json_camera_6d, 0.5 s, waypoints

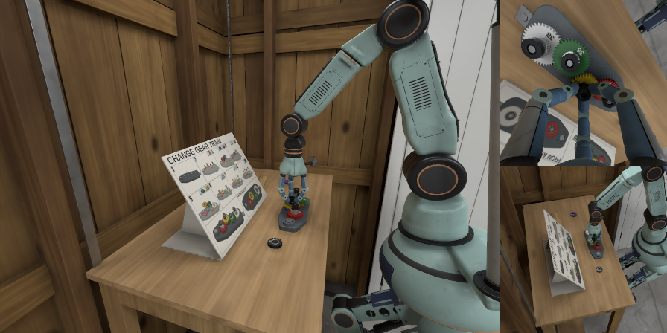R 144 108 810, 1 96 29, -8 29 -95, 17, tips 0 -17 147, 15 8 147, -14 8 146. Base. Camera 404, -2 -96 -29
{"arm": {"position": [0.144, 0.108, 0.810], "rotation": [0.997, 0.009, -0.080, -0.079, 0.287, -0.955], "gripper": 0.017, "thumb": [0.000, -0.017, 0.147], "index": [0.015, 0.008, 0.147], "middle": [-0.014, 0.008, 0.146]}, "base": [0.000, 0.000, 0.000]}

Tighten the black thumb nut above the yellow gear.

{"arm": {"position": [0.145, 0.108, 0.809], "rotation": [0.370, 0.262, -0.891, -0.929, 0.122, -0.350], "gripper": 0.002, "thumb": [0.000, -0.005, 0.142], "index": [0.001, 0.001, 0.139], "middle": [0.000, 0.000, 0.139]}, "base": [0.000, 0.000, 0.000]}
